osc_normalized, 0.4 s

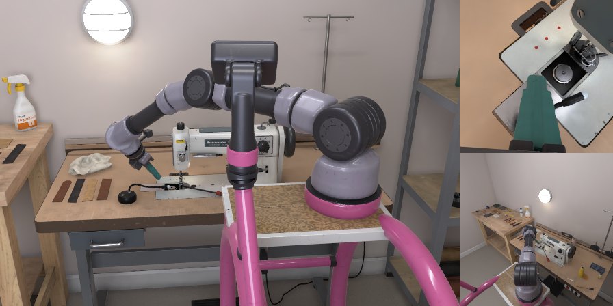R 811 385 41, 39 -43 -82, -74 -67 0, 0. Camera -789 278 822, 91 -9 -40, -10 -100 0

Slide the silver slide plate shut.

[0.006, 0.084, -0.074, 0.000, 0.000, 0.007, 1.00]
